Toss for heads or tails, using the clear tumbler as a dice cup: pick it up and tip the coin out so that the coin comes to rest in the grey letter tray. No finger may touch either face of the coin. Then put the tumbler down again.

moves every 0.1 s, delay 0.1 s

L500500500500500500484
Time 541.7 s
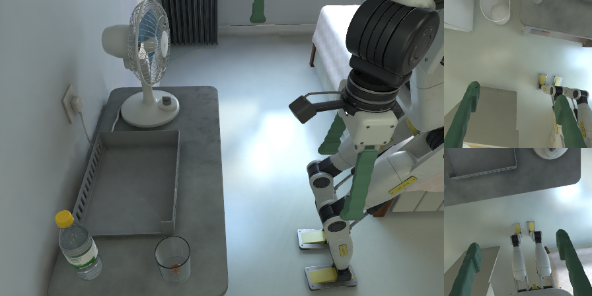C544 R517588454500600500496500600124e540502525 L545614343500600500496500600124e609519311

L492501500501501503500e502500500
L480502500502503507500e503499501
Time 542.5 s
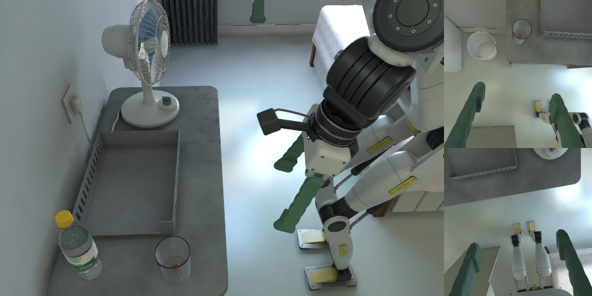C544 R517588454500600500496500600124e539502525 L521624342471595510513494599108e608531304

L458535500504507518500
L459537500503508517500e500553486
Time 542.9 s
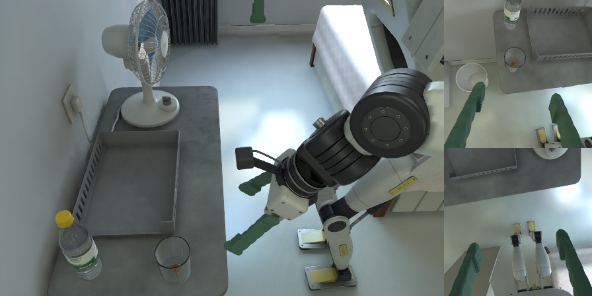C544 R517588454500600500496500600124e539502525 L503640342451585520526493596108e607555295

L464539502504507519500
L467538502504507518500
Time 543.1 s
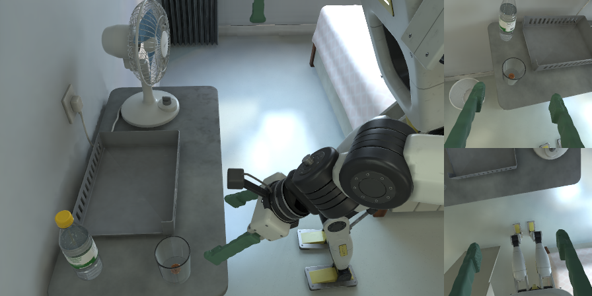C544 R517588454500600500496500600124e540502525 L495648342442577525532493595108e607563294

L471536503504507518500
L475532504504507517500
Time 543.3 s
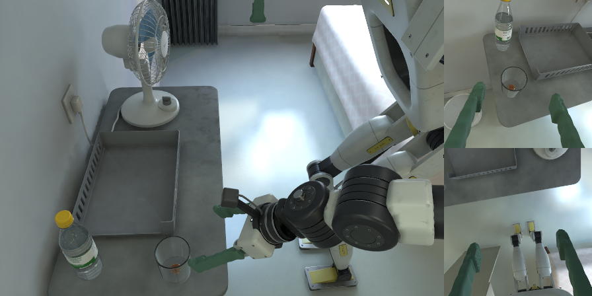C544 R517588454500600500496500600124e540502525 L488656342434569531538495592108e605571294

L482526504503506515500
L487519505502505513500
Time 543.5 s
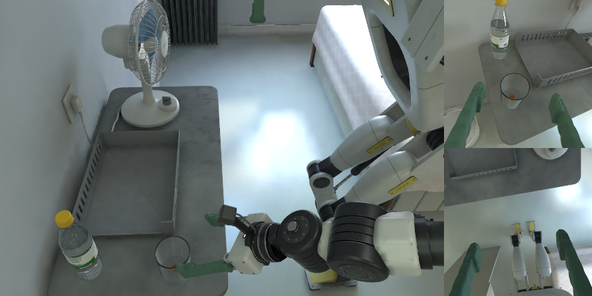C544 R517588454500600500496500600124e540502525 L483663343429560536543497590108e604579294

L492511504501503509500
L497505502
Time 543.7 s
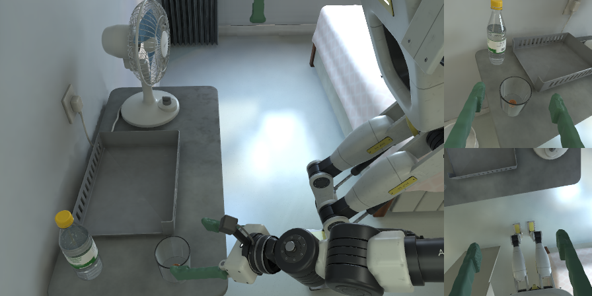C544 R517588454500600500496500600124e540502525 L481666344425553540547499588108e604586294

hold
hold
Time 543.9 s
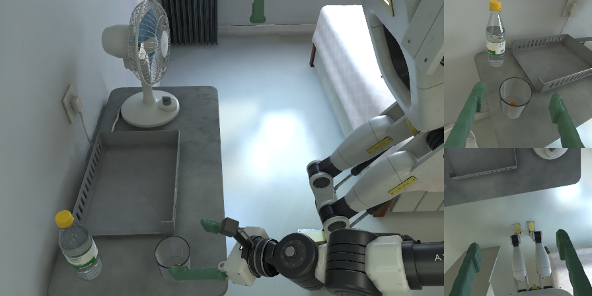C544 R517588454500600500496500600124e540502525 L481667344424552540547500588108e604589295

L493511504
L486523507
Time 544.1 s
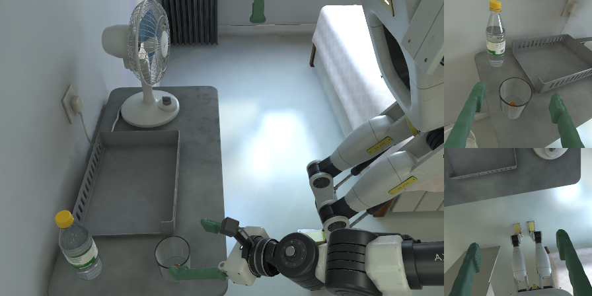C544 R517588454500600500496500600124e540502525 L480667344424552540547501588108e604589295

L481531510
L479533510500500500500
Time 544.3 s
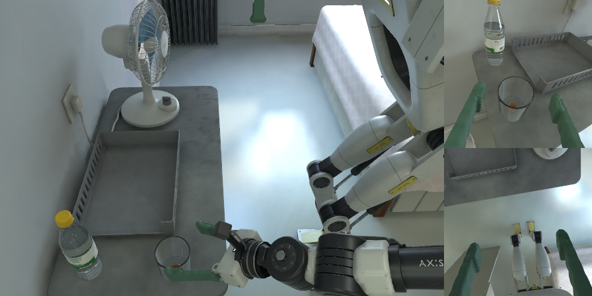C544 R517588454500600500496500600124e540502525 L477673346424552540547500588108e602596296

L480532511
L483528510
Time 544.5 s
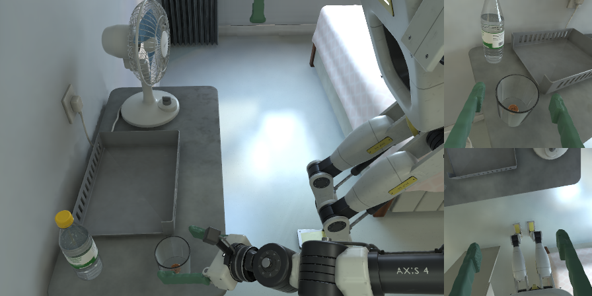C544 R517588454500600500496500600124e540502525 L472681348424551540547500588108e599606299

L487521507
L491515505500500500460
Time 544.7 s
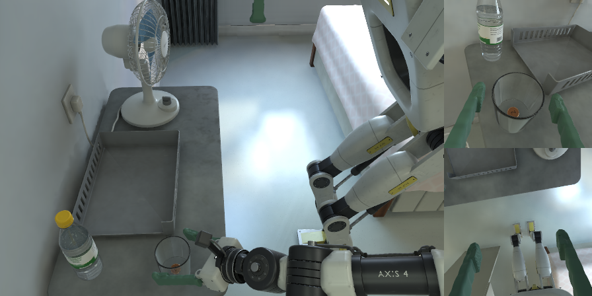C544 R517588454500600500496500600124e540502525 L469686351424551541547500588108e596613303

L495508502500500500460
L499504501500499500460
